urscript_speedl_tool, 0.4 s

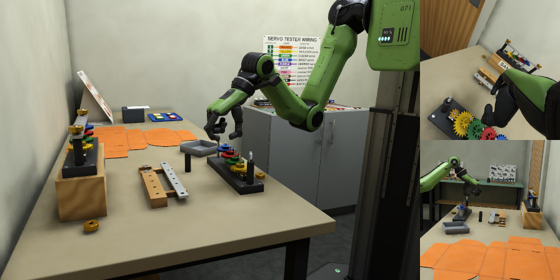R 37 198 771, -1 100 -2, -89 -2 -45, 15, tips 17 26 106, 17 68 108, 7 44 74, -10 40 66. Base. Camera 312, 0 24 97, 100 0 0

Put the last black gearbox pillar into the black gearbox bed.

speedl(in_tool([-0.180, 0.072, 0.054, 0.00, -0.04, 0.57]), a=5)
rq_move(217)
set_thumb([0.000, 0.000, 0.000])
set_index([0.000, 0.000, 0.000])
set_middle([0.000, 0.000, 0.000])
set_ring([0.000, 0.000, 0.000])
set_base([0.000, 0.000, 0.000])
